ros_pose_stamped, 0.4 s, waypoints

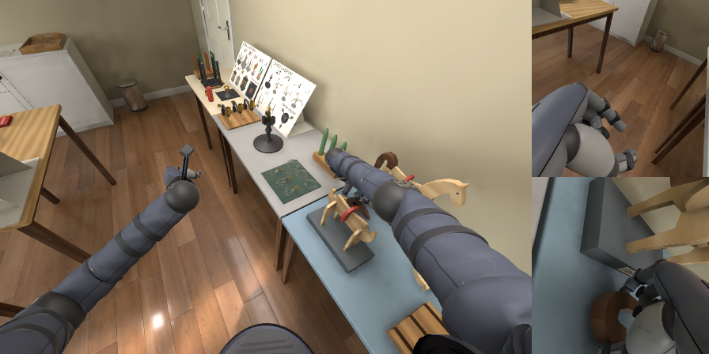R 559 -393 25, -43 4 -90, -10 -100 0, 41, tips 15 9 124, 15 87 126, 6 43 69, -9 40 61, -21 39 55. L 605 197 212, 72 -29 -63, -36 -93 1, 13, tips 15 -27 124, 15 -66 125, 6 -44 74, -10 -41 66, -21 -39 59. Base. Camera 129 -6 690, 67 -6 -74, -8 -100 0
right_pose: {position: {x: 0.5588, y: -0.3928, z: 0.0251}, orientation: {x: -0.974, y: 0.047, z: 0.222, w: 0.010}}
right_gripper: {position: 0.0408}
right_thumb: {thumb_x: 0.0153, thumb_y: 0.0093, thumb_z: 0.1243}
right_index: {index_x: 0.0150, index_y: 0.0868, index_z: 0.1258}
right_middle: {middle_x: 0.0060, middle_y: 0.0434, middle_z: 0.0688}
right_ring: {ring_x: -0.0094, ring_y: 0.0398, ring_z: 0.0615}
right_little: {little_x: -0.0206, little_y: 0.0392, little_z: 0.0553}
left_pose: {position: {x: 0.6054, y: 0.1966, z: 0.2122}, orientation: {x: 0.887, y: -0.165, z: 0.424, w: 0.083}}
left_gripper: {position: 0.0125}
left_thumb: {thumb_x: 0.0147, thumb_y: -0.0275, thumb_z: 0.1240}
left_index: {index_x: 0.0151, index_y: -0.0664, index_z: 0.1253}
left_middle: {middle_x: 0.0063, middle_y: -0.0436, middle_z: 0.0739}
left_ring: {ring_x: -0.0102, ring_y: -0.0406, ring_z: 0.0663}
left_little: {little_x: -0.0213, little_y: -0.0395, little_z: 0.0591}
base: {forward: 0.0000, left: 0.0000, turn_left: 0.000}

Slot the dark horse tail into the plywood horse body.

right_pose: {position: {x: 0.5566, y: -0.3821, z: 0.0858}, orientation: {x: -0.979, y: -0.020, z: 0.194, w: 0.062}}
right_gripper: {position: 0.0271}
right_thumb: {thumb_x: 0.0159, thumb_y: 0.0259, thumb_z: 0.1230}
right_index: {index_x: 0.0160, index_y: 0.0693, index_z: 0.1247}
right_middle: {middle_x: 0.0060, middle_y: 0.0435, middle_z: 0.0644}
right_ring: {ring_x: -0.0094, ring_y: 0.0403, ring_z: 0.0581}
right_little: {little_x: -0.0208, little_y: 0.0398, little_z: 0.0529}
left_pose: {position: {x: 0.6049, y: 0.1971, z: 0.2125}, orientation: {x: 0.887, y: -0.166, z: 0.423, w: 0.082}}
left_gripper: {position: 0.0120}
left_thumb: {thumb_x: 0.0146, thumb_y: -0.0274, thumb_z: 0.1240}
left_index: {index_x: 0.0147, index_y: -0.0656, index_z: 0.1252}
left_middle: {middle_x: 0.0063, middle_y: -0.0440, middle_z: 0.0731}
left_ring: {ring_x: -0.0102, ring_y: -0.0407, ring_z: 0.0660}
left_little: {little_x: -0.0210, little_y: -0.0395, little_z: 0.0591}
base: {forward: 0.0001, left: 0.0000, turn_left: 0.000}
